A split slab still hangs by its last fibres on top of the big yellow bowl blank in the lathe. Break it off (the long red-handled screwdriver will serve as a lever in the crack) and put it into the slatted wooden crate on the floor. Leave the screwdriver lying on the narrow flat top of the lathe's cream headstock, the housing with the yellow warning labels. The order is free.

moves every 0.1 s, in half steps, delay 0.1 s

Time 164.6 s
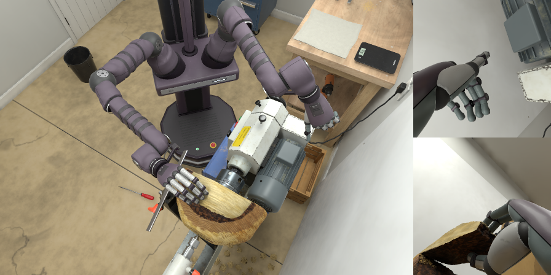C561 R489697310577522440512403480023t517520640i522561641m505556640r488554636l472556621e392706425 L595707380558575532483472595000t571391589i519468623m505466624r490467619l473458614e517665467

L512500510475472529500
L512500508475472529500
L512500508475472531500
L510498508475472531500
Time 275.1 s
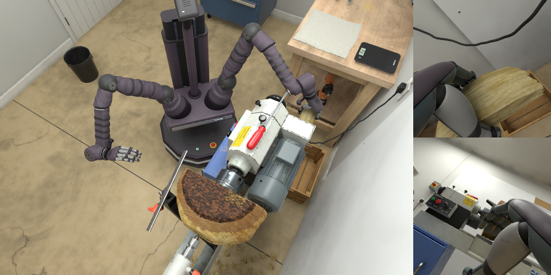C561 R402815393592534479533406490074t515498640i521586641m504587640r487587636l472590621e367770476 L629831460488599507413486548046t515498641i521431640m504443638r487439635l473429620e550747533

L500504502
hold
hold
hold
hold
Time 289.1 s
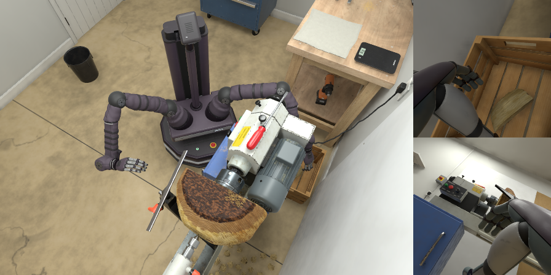C561 R402848394592534479533406490074t515498640i521586641m504587640r487587636l472590621e367803476 L649947444490597522459476588112t515522639i521395640m504395641r488394636l473396622e601829513

L453394529484484493500e430372518
L449408530484482491500e418378499
L450422528486484492500e412390478
L456436525487486494500
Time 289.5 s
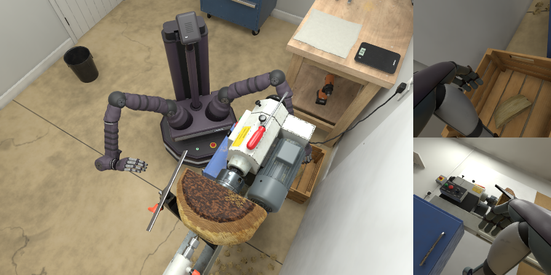C561 R402848394592534479533406490074t515498640i521586641m504587640r487587636l472590621e367803476 L641930448494599512449487585112t515522639i521395640m504395641r488394636l473396622e587807513

L463446521489488496500
L467450521489488496500
L469452520491490496500
L471454520491490494500
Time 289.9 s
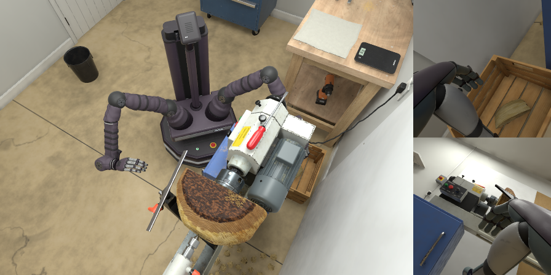C561 R402848393592534479533406490074t515498640i521586641m504587640r487587636l472590621e367803476 L635921451496600504443494582112t515522639i521395640m504395641r488394636l473396622e574795508

L476464515493492495500
hold
L495492505
hold
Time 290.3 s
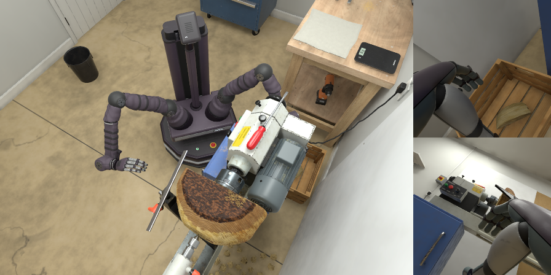C561 R402848394592534479533406490074t515498640i521586641m504587640r487587636l472590621e367803476 L632917453499600501440498580112t515522639i521395640m504395641r488394636l473396622e568791508

hold
hold
hold
hold
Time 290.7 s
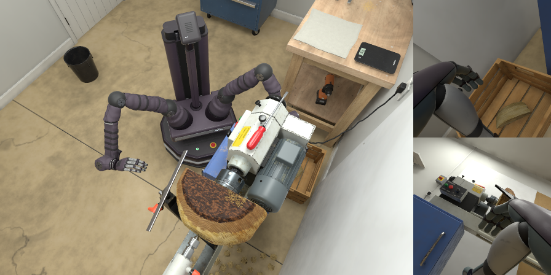C561 R402848394592534479533406490074t515498640i521586641m504587640r487587636l472590621e367803476 L632917453498600501440498580112t515522639i521395640m504395641r488394636l473396622e568791508

hold
hold
hold
hold
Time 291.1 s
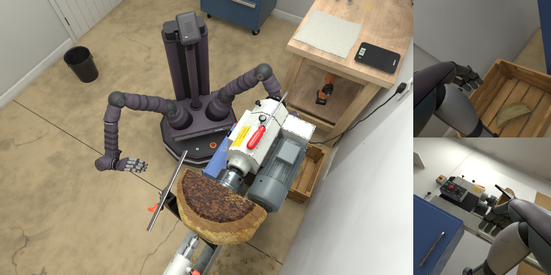C561 R402848394592534479533406490074t515498640i521586641m504587640r487587636l472590621e367803476 L632917453498600501440498580112t515522639i521395640m504395641r488394636l473396622e568791508

done
